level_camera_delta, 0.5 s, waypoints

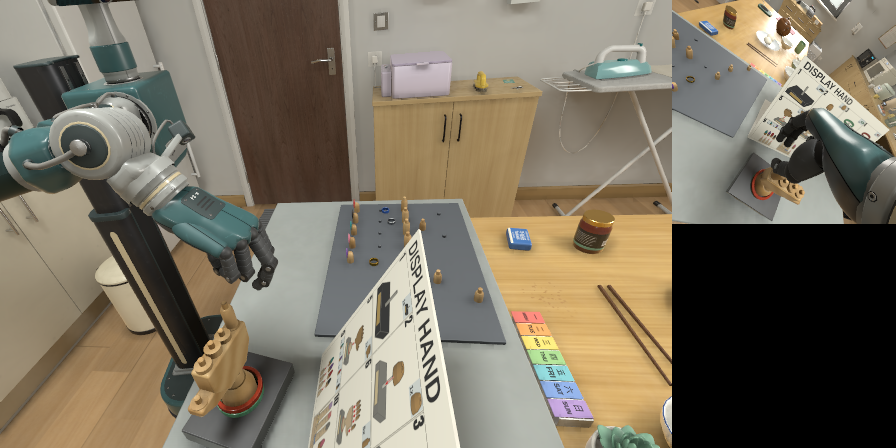R -150 301 344, 1 100 1, 98 -1 -20, 26, tips 15 27 124, 24 68 126, 6 68 126, -10 40 66, -21 39 59. Base. Camera 513, -5 55 83, 100 9 0

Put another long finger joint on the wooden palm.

R633557641499513501499t500500500i500499500m500500500r500500500l500500500 B500500500
